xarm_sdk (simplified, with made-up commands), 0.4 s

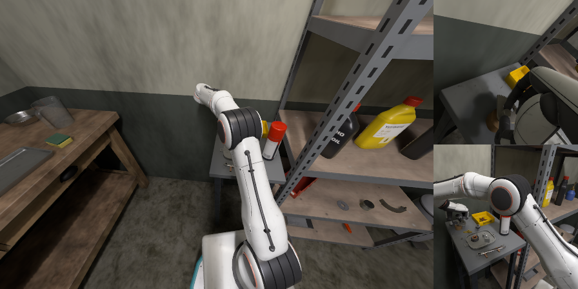R 762 -19 42, 2 -6 -100, 18 -98 7, 3, tips 24 48 154, 26 84 156, 9 61 96, -14 57 86, -30 57 78. Base. Camera 24 146 616, 70 -9 -70, -13 -99 0
arm.set_servo_cartesian([762.0, -19.4, 42.0, 176.2, -0.6, 10.2])
arm.set_gripper_position(17)
arm.move_thumb(24.3, 48.5, 154.1)
arm.move_index(25.7, 83.7, 156.4)
arm.move_middle(9.4, 61.2, 96.4)
arm.move_ring(-13.8, 57.3, 86.0)
arm.move_little(-29.6, 56.7, 77.7)
base.move(0.0, 0.0, 0.0)

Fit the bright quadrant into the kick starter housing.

arm.set_servo_cartesian([761.9, -18.8, 60.9, 176.2, -0.5, 10.2])
arm.set_gripper_position(0)
arm.move_thumb(25.3, 54.4, 152.2)
arm.move_index(26.4, 77.5, 153.8)
arm.move_middle(9.4, 62.4, 90.1)
arm.move_ring(-14.7, 58.8, 81.0)
arm.move_little(-30.2, 58.7, 72.8)
base.move(0.0, 0.1, 0.0)
